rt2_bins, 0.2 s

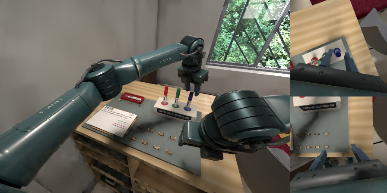R 340 -88 121, 38 1 -92, 0 -100 -1, 79. L 589 -96 168, 26 -26 -93, -72 -70 -1, 38. Base. Camera 116 19 425, 81 18 -55, 22 -98 0

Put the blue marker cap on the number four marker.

0 128 128 128 128 128 128 71 117 143 152 128 128 131 74 128 128 128
